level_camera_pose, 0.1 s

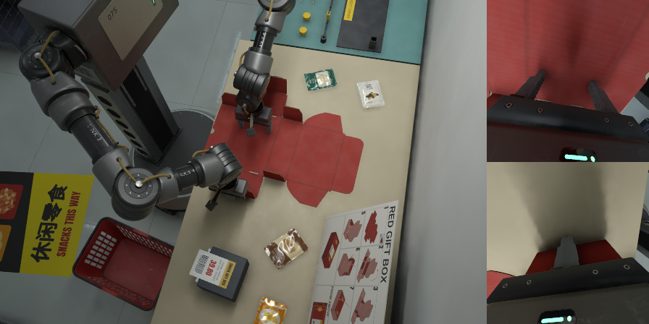R -152 1264 431, -1 100 -1, -95 0 30, 0. L -75 1273 675, 0 100 0, -95 0 30, 84. Base. Camera 1288, -8 91 40, 100 9 0
R462816358499600499405500530000 L481818419500600500405500530084 B500500500

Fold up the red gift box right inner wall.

R462819358499600499405500530000 L481821419500600500405500530085
